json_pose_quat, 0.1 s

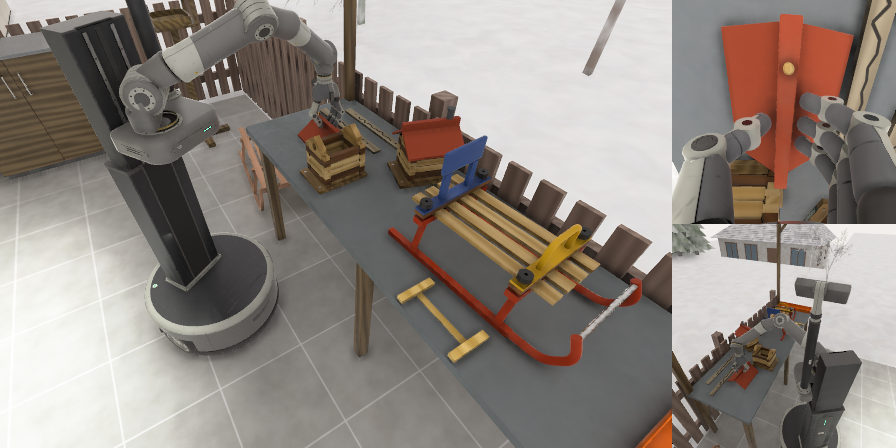R 331 588 98, 0 0 -100, 54 84 0, 31, tips 0 -28 176, 30 26 178, 0 26 178, -30 26 178. Base. Camera 1053 -654 867, -35 63 -69, 88 47 -2
{"arm": {"position": [0.331, 0.588, 0.098], "rotation": [0.003, -0.280, -0.960, -0.001], "gripper": 0.031, "thumb": [0.000, -0.028, 0.176], "index": [0.030, 0.026, 0.178], "middle": [0.000, 0.026, 0.178], "ring": [-0.030, 0.026, 0.178]}, "base": [0.000, 0.000, 0.000]}

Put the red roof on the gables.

{"arm": {"gripper": 0.027, "thumb": [0.000, -0.024, 0.176], "index": [0.030, 0.022, 0.178], "middle": [0.000, 0.022, 0.178], "ring": [-0.030, 0.022, 0.178]}}
